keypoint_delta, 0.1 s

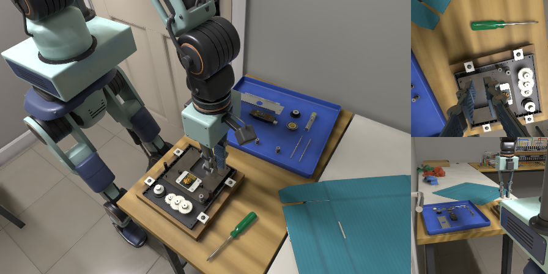R -8 486 341, 0 100 0, -59 0 -81, 19. Base. Camera 585, -5 75 65, 100 6 0

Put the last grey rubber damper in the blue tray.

R471506468500499497499499497 B500500500
